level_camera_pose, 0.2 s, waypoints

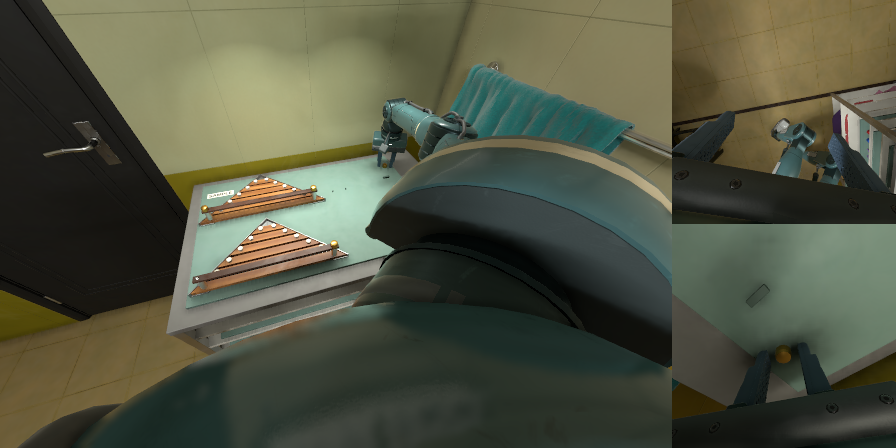R 185 478 733, 3 98 17, -98 0 18, 33. L -486 265 -246, -1 100 0, 13 0 99, 110. Base. Head -51 48. Camera 503, 0 75 67, 100 0 0
R546619433503598517402500518033 L379566189499600500513500599110 B500500500 E500500

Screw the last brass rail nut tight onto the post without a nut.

R546619433503598517402500518000
